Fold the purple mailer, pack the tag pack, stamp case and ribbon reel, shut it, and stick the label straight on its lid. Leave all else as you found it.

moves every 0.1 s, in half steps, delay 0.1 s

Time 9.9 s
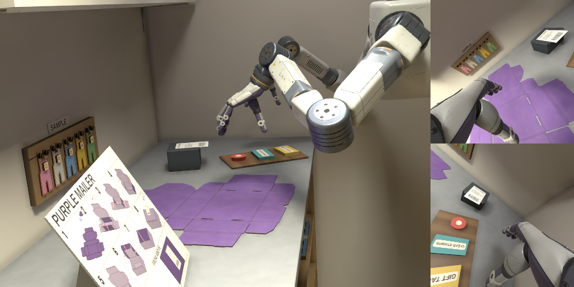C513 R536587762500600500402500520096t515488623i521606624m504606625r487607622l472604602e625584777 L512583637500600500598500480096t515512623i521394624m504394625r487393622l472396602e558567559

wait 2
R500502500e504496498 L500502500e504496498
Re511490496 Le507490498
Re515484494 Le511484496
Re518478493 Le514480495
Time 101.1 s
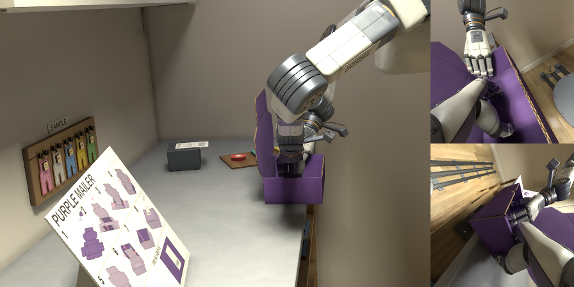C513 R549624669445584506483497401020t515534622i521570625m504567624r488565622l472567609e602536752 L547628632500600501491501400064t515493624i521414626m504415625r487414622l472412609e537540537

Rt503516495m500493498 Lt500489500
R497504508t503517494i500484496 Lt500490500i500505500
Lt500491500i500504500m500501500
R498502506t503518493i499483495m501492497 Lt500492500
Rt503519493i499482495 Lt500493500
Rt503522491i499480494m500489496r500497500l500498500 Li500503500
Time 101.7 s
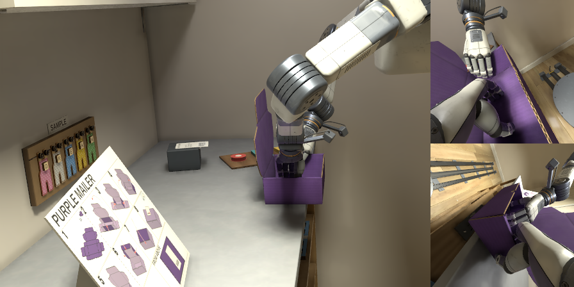C513 R549624670446584506483497401019t515534623i521570625m504567625r488565622l472566609e602535752 L547628632500600500491500400064t515493624i521414625m504415625r487414622l472412609e537540537

Rt503523491i500479494 Lt500494500
Rt503524490i500478493m500489496r500495498 Lt500495500
Rt503525489m501489496r500495498 Li500502500m500500501
Rt504527488i499479493m501489496l501498500 Lt500496500
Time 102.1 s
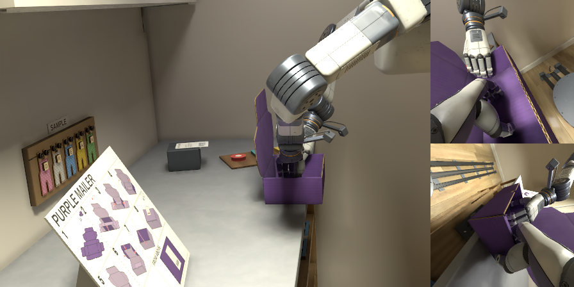C513 R549624670446584506483497401016t515535623i521567625m504565624r488563622l472564609e602535752 L547628632500600501491501400064t515493624i521414625m504415625r487414622l472412609e537540537

hold
Rt502517494i500488497m500494499l500498500 Lt500496500i500501500
Rt502515494m500495499l500498500
Ri500492498m500496499
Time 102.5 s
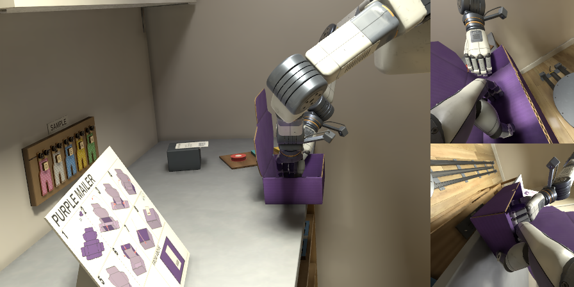C513 R549625671446584507483497402004t515540622i520559623m504559623r487560620l473562609e603535752 L547628632500600501491501400064t515494624i521415625m504416625r487414622l472412609e537540536

R498498499t503519492i500490496m500495498 Lt500496501
Rt503522490i500489495m500494497r500498500
Rt503524489i499488495 Lm500498501
Rt502519493i499489497m500493498l500498500 Lt500497500
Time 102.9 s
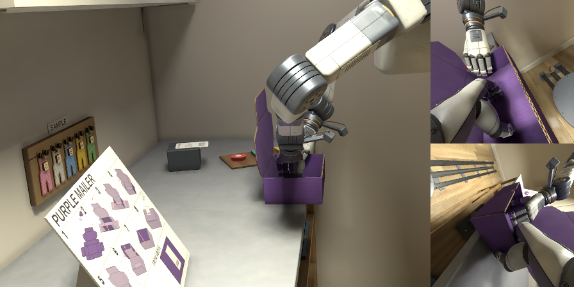C513 R549624671446584507483497402004t516540622i521559624m504559623r487559621l473561609e603535752 L547628632500600500491500400064t515494624i521414625m504416625r487414622l472412609e537540537

Rt502517494i499490497
R497498498t502521491i500488495m501493497r501497499
Rt503525488i500487494m501492496
Rt503526487i500486494
R498500499499500502500t503524489i499487495m500491496l500498500
R500508497502500511500t501518493i499490497m500493498r500498499
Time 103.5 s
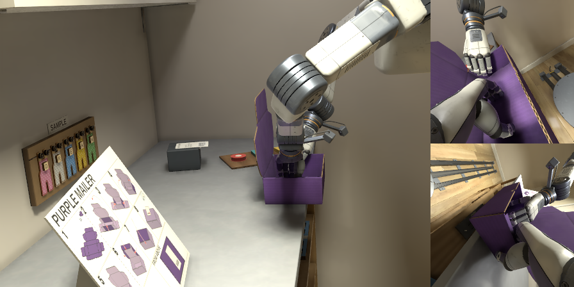C513 R549624671446584507483497402004t516539623i521558624m504558624r488559621l473559609e602535752 L547628632500600501491501400064t515494624i521414625m504416625r487414622l472412609e537540536

R501516498503500522500t501514495i499492498m500494498
R501524498504500528500t501512496i500494498m500495498r500499500
R500528500504500528500t502511497i500496499m500496498r499500500
R499526502501500518500t503510497i500497499m500497499
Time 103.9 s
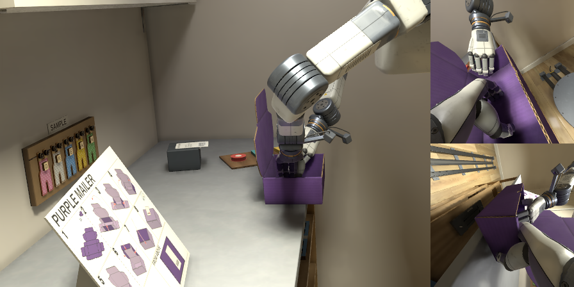C513 R549625670434575508484496401005t514537624i521557624m504557624r488558620l472558609e610541752 L547628632499600501491501400064t515494624i521414625m504416625r487414622l472412609e537540537

R499522504501500508500t502513496i500497499m500499500l500499500
Rt502512496i500498499r500501501
hold
Rt503511497
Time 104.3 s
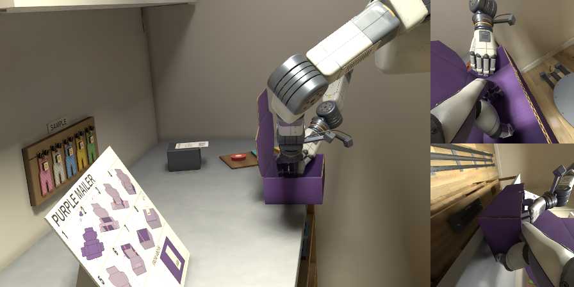C513 R549626670432573509483496402005t513536624i521556624m504557624r487558621l472557609e613543751 L547628632500600501491501400064t515494624i521414625m504416625r487414622l472412609e537540537

Rr501499500
Rt503510497m500499500
R498514503t503516494i500495498m500498499r500498500 L499502494
R498504503t504520492i500493498m500497499r500498499 L499466494t500499501i500500501m500498501r500499500l500499500
R499498504t504521491i499492497m500496498l501498499 L497426498t500501500i500499500m500498500r500498500l500498500
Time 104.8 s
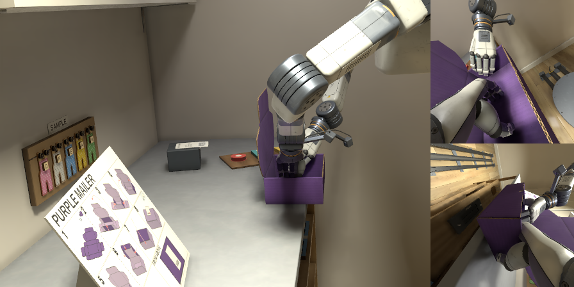C513 R549626670432573509483496402005t513537623i521557624m504557624r488558621l472558610e613543751 L548627631500600500491500400063t515492624i521415625m504414625r487414622l472412609e537540536

Rt504520492r500498499 L497400500t500502500i500498500r500498500
R489500504502498507500i499491497m501495498 L501412498505494496500
R473500510501492506500l500499500 L501440498514484491500r500499500
R458502516500488503500t503520492 L498466496522476487500t500495500i500502500m500501500r500502500l500501500
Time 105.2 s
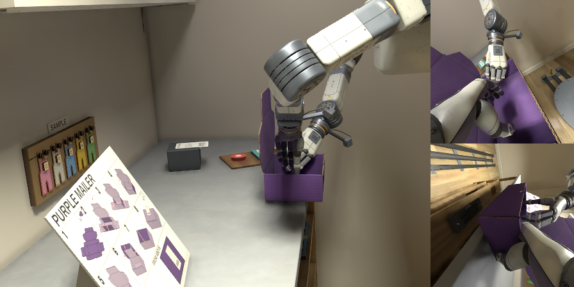C513 R548625671431572508484496401004t514538623i520557624m504557624r488558621l473557609e614543752 L547610631501600502494503400066t515494624i521413625m504413625r487412622l473411609e536532531

R452502517500486503500 L495478496526472485500t501488500i500506500m500503500
R454502515500490503500 L496478495526474485500t500495500i500505500m500505500r500505500l500502500
R455502516500494503500 L498476493525476484500t500497500i500502500m500502500l499501499
R455502516500496503500 L496472492528476483500t500491499i500505500m500504500r500505500l499502499
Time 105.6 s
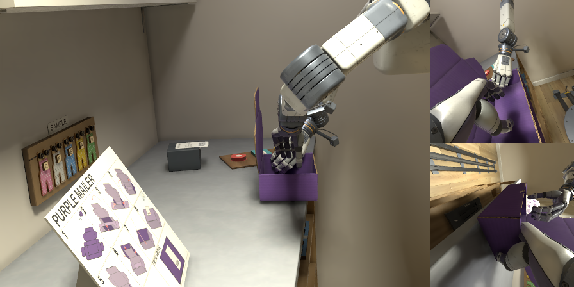C513 R540625673430571503492496400004t514538623i520557625m505557624r487558621l472557609e611542752 L547605631509598520512519403054t515486624i521418625m504416625r487416622l474417611e543534521

R456502515 L494472491529476482500t500499500i500501500m500501500l499500498
R464504511 L492474487529476482500t500494500i500505500m500503500r500505500l499503498
R471502508 L490476483528476483500t500501500m500504500r500504500l499499499
R482502504 L489480482528476483500t500498500i500505500m500505500r500505500l500504500
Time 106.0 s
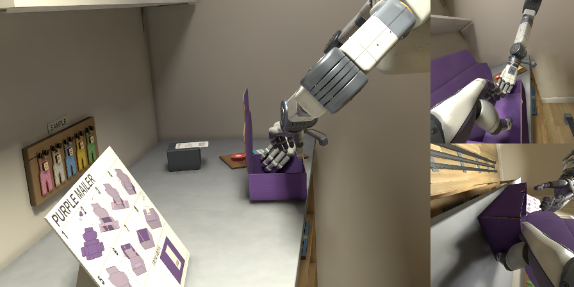C513 R532625676430572502494496400004t514538623i520557625m505557624r487558621l473557609e607541751 L546598629515590541531535412045t515481624i521422625m504419625r487421622l473420609e551536512

L488480479528476483500i500504500m500505500r500504500l500504500
R494502501 L485482476528476483500m500505500
L483482470526474485500t500496500i500503500m500501500
L479484464526474485500t500499500i500501500m500502500
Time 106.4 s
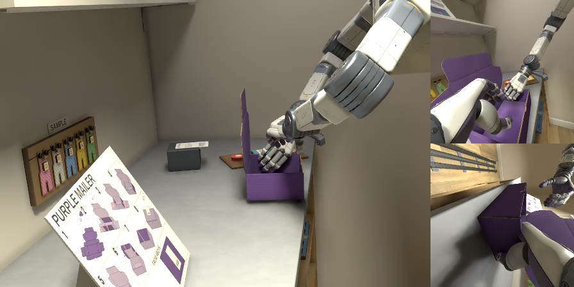C513 R531625676430572502494497400004t514538623i520557625m505557624r487558621l473557609e606541751 L544594626516579559549545426039t515480624i521426625m504426625r487426622l473424609e561537505

Rt501519492i500490496r500499500l499499500 L477486460528474486500t500494499i500504499m500502500
L476486459528474489500t500501500i500499500m500501500
L474488458528474489500
L474486455530476490500
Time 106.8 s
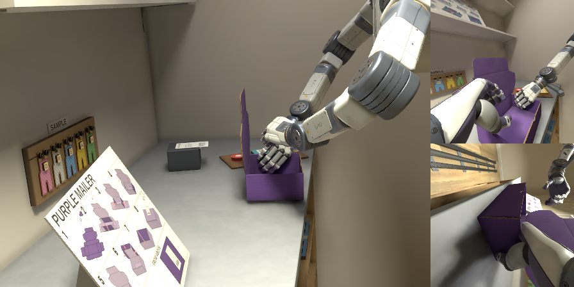C513 R531625676430572502494496400004t514538623i521557624m505557624r487558621l472557610e606541750 L539590618511565575565553445035t515477624i521428625m504427625r487426622l473424609e570538499

L472486454533478490500
L469486452533484492500
L464484451536492495500
L460482453537502498500
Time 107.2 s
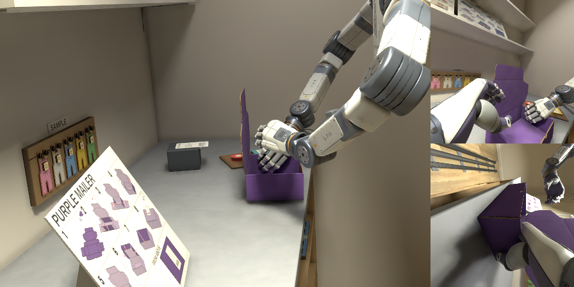C513 R531625676430572502494496400004t514538623i521557624m505557624r487558621l472557610e606541750 L533586609503546589574558467037t515479624i521427625m504427625r487426622l473424609e575536496

L458480459537510500500
L457478468533520502500
L455478476529528504500
L454476485523532502500
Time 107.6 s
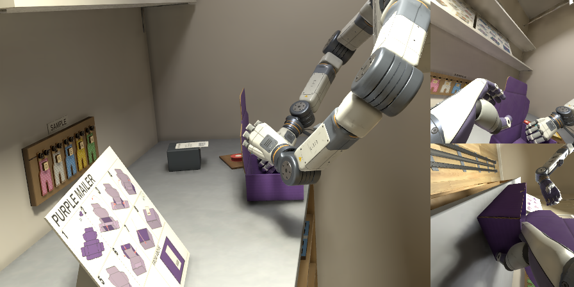C513 R531625676430572502494497400004t514538623i521557624m505557624r487558621l472557610e606541750 L526581601511523597572566476037t515479624i521427625m504427625r487426622l473424609e572536498

L453476490519536502500
L464480495513528500500
L480490500506516499500
hold
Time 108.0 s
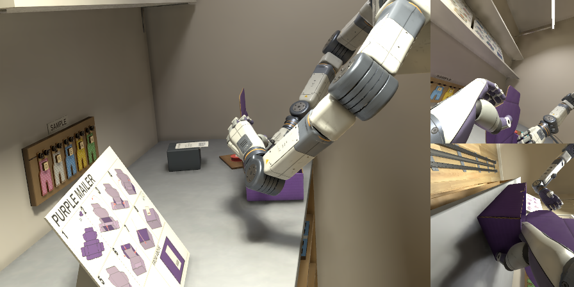C513 R530625676430572502494497400004t514538623i521557624m505557624r487558621l472557610e606541750 L518576599531512594565569470037t515479624i521427625m504427625r487426622l473424609e563538504

Rt500519492r501498500l501499500
hold
hold
hold
Rt500510497i500495498m500497499
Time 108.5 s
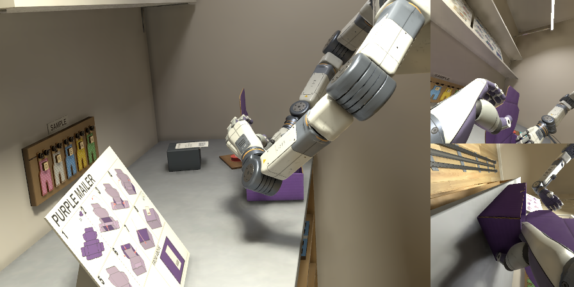C513 R530625676430572502494497400004t514538623i521557624m505557624r488557622l473557610e606541750 L518576599532512594565569469037t515479624i521427625m504427625r487426622l473424609e562539505

R499498502t499500500i500499500m500499500r499500500l499500500
Rt500498500i500502500m500502500r500502500l500502500
Rt500497500i500504500m500505500r500505500l501503500
Rt500492500i500509500m500509500r500509500l500512500
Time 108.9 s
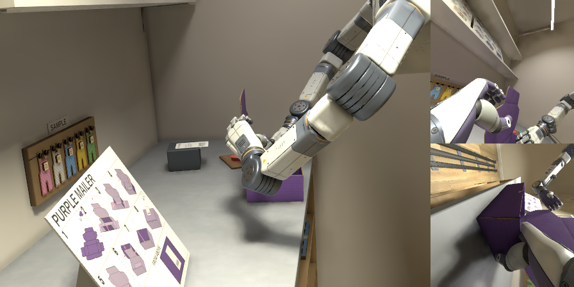C513 R530625677430571502494497400009t514535624i521558625m505559625r488559622l473558610e606541751 L518576599532512594565569469037t515479624i521427625m504427625r487426622l473424609e562539505

R501500498t501491500r500508500l500508500
Rl500506499
Rt501498500r500502500l500503499
Ri500501501
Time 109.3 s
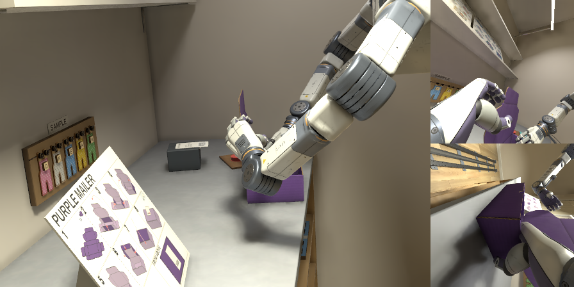C513 R530625677429571502494496400025t515526624i521567625m505567625r488567622l473568609e607542751 L518576599532512594565569469037t515479624i521427625m504427625r487426622l473424609e562539505

R501496498t500498501i500503501m499503501r500503500l499504500
R502472497
R505446496t500495500i500504500m500505500r500505500l500505500
R507420498e475424526
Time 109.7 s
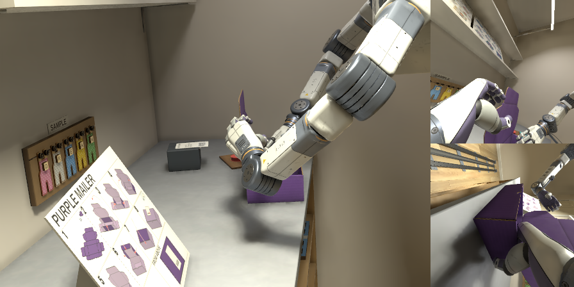C513 R531621676429570502494497400030t515524625i521569626m504569626r488570622l472572609e607540751 L518576600532512594565569469037t515479624i521427625m504427625r487426622l473424609e562539505

R511414498498502499500t500496500i500504500m500504500r500503500l500504500e481420526
R517430508490512493500t500496500i500504500m500504500r500503500l500503500e509442524
R524456521481522488500t500495500i500505500m500505500r500505500l500505500e540472520
R528474533478530486500t500495500i500504500m500504500e557488518
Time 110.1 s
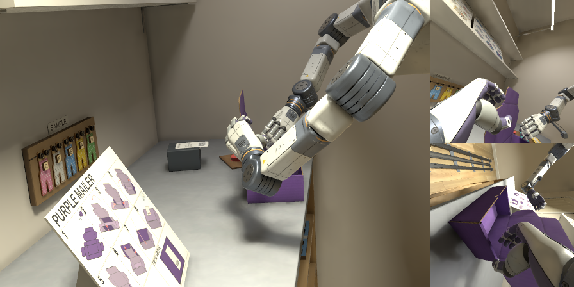C513 R534607677431573503489493401041t515519624i521575626m504575625r488575622l473577609e604526756 L518576599532512594565569469037t515479624i521427625m504427625r487426622l473424609e562539505

R524478541479532484500t500495500i500504500m500504500r500504500l500504500
R522482551482534484500t500496500i500504500m500504500r500504500l500504500
R519484562485536484500t500496500i500505500m500504500r500505500l500505500
R520486570486536482500t500496500i500505500m500504500r500505500
